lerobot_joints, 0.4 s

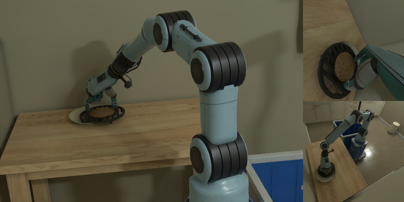R joints 72 -1 70 49 48 41 -118, 575 -677 44, 2 -43 -90, 99 11 -3, 54, tips 18 7 148, 18 105 149, 7 52 89, -12 48 79, -26 47 71. Camera 500 1192 761, -6 -93 -35, -99 9 -6
{"j1.pos": 71.6, "j2.pos": -0.9, "j3.pos": 70.4, "j4.pos": 48.6, "j5.pos": 48.3, "j6.pos": 41.2, "j7.pos": -118.3, "grip.pos": 47, "thumb_x.pos": 17.8, "thumb_y.pos": 6.5, "thumb_z.pos": 148.2, "index_x.pos": 17.7, "index_y.pos": 105.1, "index_z.pos": 149.4, "middle_x.pos": 7.0, "middle_y.pos": 51.9, "middle_z.pos": 88.7, "ring_x.pos": -11.9, "ring_y.pos": 47.5, "ring_z.pos": 78.7, "little_x.pos": -25.8, "little_y.pos": 47.0, "little_z.pos": 70.8}

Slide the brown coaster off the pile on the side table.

{"j1.pos": 70.5, "j2.pos": -10.7, "j3.pos": 75.3, "j4.pos": 55.8, "j5.pos": 50.1, "j6.pos": 39.0, "j7.pos": -119.9, "grip.pos": 36, "thumb_x.pos": 18.6, "thumb_y.pos": 14.1, "thumb_z.pos": 148.2, "index_x.pos": 18.6, "index_y.pos": 97.3, "index_z.pos": 149.3, "middle_x.pos": 7.0, "middle_y.pos": 51.9, "middle_z.pos": 84.7, "ring_x.pos": -11.9, "ring_y.pos": 47.6, "ring_z.pos": 74.7, "little_x.pos": -24.8, "little_y.pos": 47.0, "little_z.pos": 67.8}
